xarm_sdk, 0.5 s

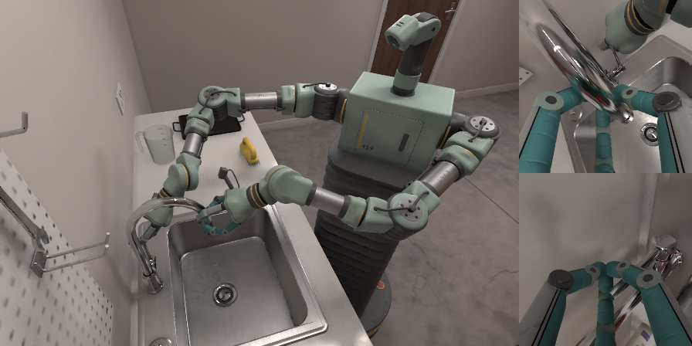R 659 -544 144, 70 -30 -64, -5 88 -47, 0, tips 0 -7 147, 7 4 147, -6 4 147. L 569 -347 260, 43 -73 -53, -85 -52 2, 18, tips 0 19 146, 14 -5 144, -13 -11 145. Camera 947 21 883, -65 -36 -67, -48 88 0
right.set_servo_cartesian([659.4, -543.5, 144.5, -143.8, 37.4, -153.1])
right.set_gripper_position(0)
right.move_thumb(0.0, -7.0, 147.0)
right.move_index(6.8, 4.0, 146.9)
right.move_middle(-6.2, 4.0, 147.4)
left.set_servo_cartesian([569.5, -346.9, 260.3, 178.1, -57.9, -57.0])
left.set_gripper_position(111)
left.move_thumb(0.0, 19.3, 146.2)
left.move_index(14.1, -5.4, 144.1)
left.move_middle(-13.0, -11.4, 145.0)

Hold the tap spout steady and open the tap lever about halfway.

right.set_servo_cartesian([654.6, -537.9, 146.0, -141.1, 35.0, -147.9])
right.set_gripper_position(2)
right.move_thumb(0.0, -2.7, 144.3)
right.move_index(0.7, 0.5, 143.6)
right.move_middle(0.0, 0.3, 143.7)
left.set_servo_cartesian([567.8, -345.1, 260.7, 177.8, -57.8, -56.8])
left.set_gripper_position(16)
left.move_thumb(1.0, 10.4, 142.6)
left.move_index(10.4, -3.7, 142.5)
left.move_middle(-14.4, -1.9, 143.5)
